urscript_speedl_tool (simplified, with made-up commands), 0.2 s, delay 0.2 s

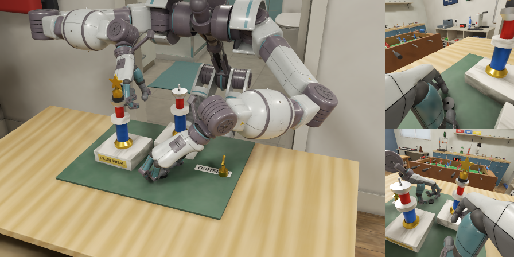R -177 601 1182, 38 91 -15, -36 0 -93, 23, tips 24 28 133, 25 88 135, 9 55 93. L -102 701 948, -25 91 33, 78 -1 62, 27, tips 24 -25 133, 25 -91 135, 9 -55 93. Camera 1558, -1 51 86, 100 1 0

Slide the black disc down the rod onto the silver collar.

right: speedl(in_tool([0.001, 0.000, 0.000, 0.00, 0.00, 0.00]), a=5)
right: rq_move(205)
right: set_thumb([0.000, 0.000, 0.000])
right: set_index([0.000, 0.000, 0.000])
right: set_middle([0.000, 0.000, 0.000])
left: speedl(in_tool([-0.002, 0.004, 0.002, 0.00, 0.00, 0.00]), a=5)
left: rq_move(240)
left: set_thumb([0.000, -0.016, 0.000])
left: set_index([0.003, 0.029, 0.000])
left: set_middle([0.000, 0.000, 0.000])
